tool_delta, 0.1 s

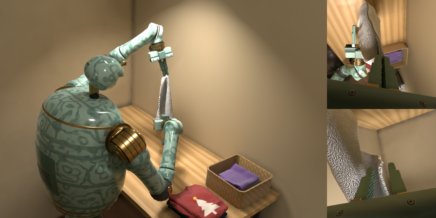R 25 802 1586, -31 27 91, -95 0 -32, 26. L 43 567 1644, 31 93 -17, 93 -26 26, 3. Base. Camera 1041, 2 42 91, 100 -6 0

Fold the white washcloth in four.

R500500500 L500500500500500500497 B500500500
